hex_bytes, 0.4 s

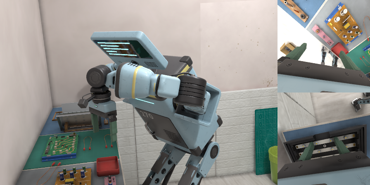R -305 602 2111, 18 98 4, 18 1 -98, 67. L -145 389 996, 0 100 0, -62 0 79, 110. Base. Camera 1411, -1 24 97, 100 6 0

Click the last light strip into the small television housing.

7FB7FA8247FA6047FE63A800800800800800800000800800800
